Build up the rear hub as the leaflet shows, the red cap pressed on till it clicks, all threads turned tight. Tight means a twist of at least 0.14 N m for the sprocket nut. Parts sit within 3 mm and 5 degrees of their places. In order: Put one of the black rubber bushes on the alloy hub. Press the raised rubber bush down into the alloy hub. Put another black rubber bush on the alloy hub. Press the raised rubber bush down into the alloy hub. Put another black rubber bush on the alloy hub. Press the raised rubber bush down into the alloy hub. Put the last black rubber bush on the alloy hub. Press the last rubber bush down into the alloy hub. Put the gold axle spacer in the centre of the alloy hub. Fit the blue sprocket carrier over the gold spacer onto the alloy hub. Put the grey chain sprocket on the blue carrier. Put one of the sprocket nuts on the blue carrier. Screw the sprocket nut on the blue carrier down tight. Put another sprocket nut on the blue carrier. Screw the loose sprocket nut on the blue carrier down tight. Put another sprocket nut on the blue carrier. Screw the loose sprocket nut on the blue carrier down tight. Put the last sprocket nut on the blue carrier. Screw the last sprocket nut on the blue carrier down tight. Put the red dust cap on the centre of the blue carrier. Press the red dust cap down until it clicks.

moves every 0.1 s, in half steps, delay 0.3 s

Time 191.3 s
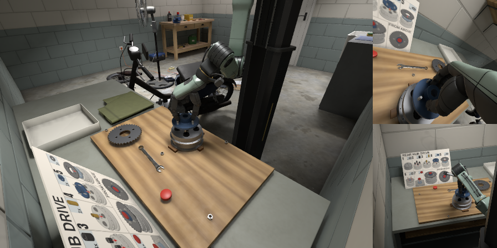C534 R499600404500600500400500502038t520526649i531583650m508583650r487552567e560573483

hold
hold
R501504501497500500500
R504512501
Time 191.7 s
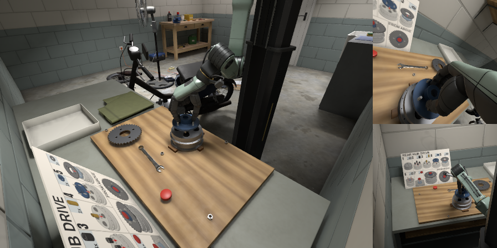C534 R499600404500600500400500503038t520526649i531583650m508583650r487552567e560573482

R503514500
R501514499
R500522500
R499528501
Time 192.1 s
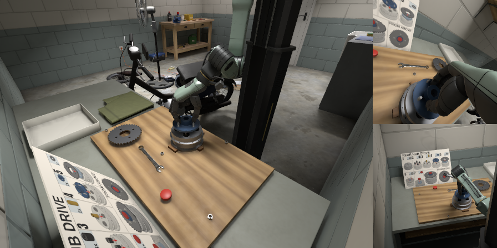C534 R499602404499600499400499503038t520526649i531583650m508583649r487552567e560573484

R497512500
R500502500
hold
hold
